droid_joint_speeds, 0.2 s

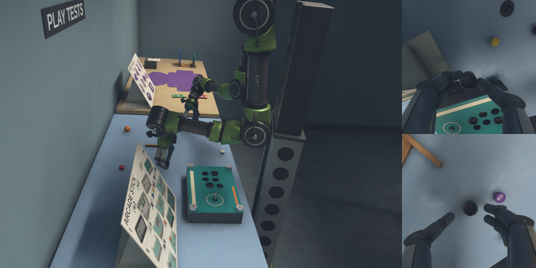R joints 46 -5 88 39 -94 73, 355 -402 55, 1 0 -100, -50 -86 -1, 52, tips 0 -35 145, 12 35 146, -12 34 147. L joints 0 -15 110 39 -101 82, 348 154 128, 1 0 -100, -22 -97 -1, 24, tips 0 21 145, 12 -19 146, -12 -21 146. Torso joints 844. Base. Camera 79 1187 820, 11 -88 -46, -98 -17 8

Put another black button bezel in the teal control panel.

[0.00, 0.00, -0.01, 0.00, 0.00, 0.00, 0.58, 0.000, 0.000, 0.000, 0.000, 0.000, 0.000, 0.000, 0.000, 0.000, 0.07, -0.61, 0.39, 0.01, 0.13, -0.20, 0.92, 0.000, 0.000, 0.000, 0.000, 0.000, 0.000, 0.000, 0.000, 0.000, 0.000, 0.000, 0.000, 0.00]
